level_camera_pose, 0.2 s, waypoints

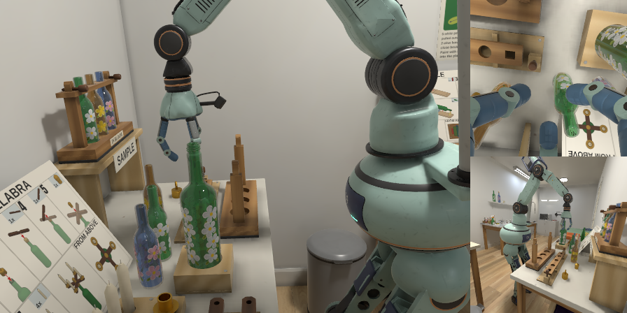R -132 263 856, 1 100 0, -42 0 -91, 38, tips 0 -27 146, 23 13 146, -23 13 146. Base. Camera 507, -2 31 95, 100 6 0
R467566464501600500458500409038t500500500i500500500m500500500 B500500500

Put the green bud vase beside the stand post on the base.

R456567458500600500462500408037
